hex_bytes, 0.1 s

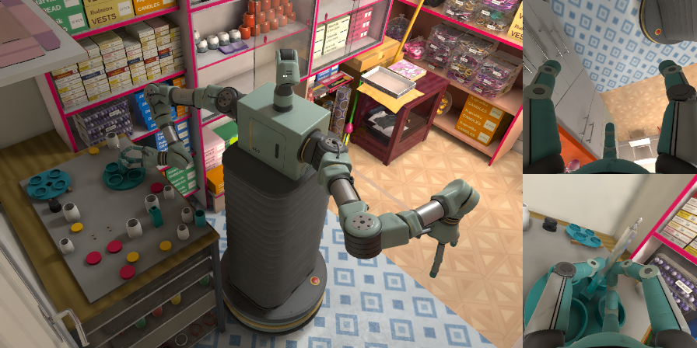R -535 1159 1253, -100 0 1, 1 0 100, 7, tips 0 -16 145, 6 7 142, -6 7 142. L 533 1026 728, 0 100 0, -76 0 66, 142, tips 0 82 147, 71 -41 147, -71 -41 147. Base. Camera 1270, 2 70 71, 100 -3 0

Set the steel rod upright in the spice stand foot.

800800800800800800FFF800800800800800800800800800800800800800800800000800800800800800800800800800800800800
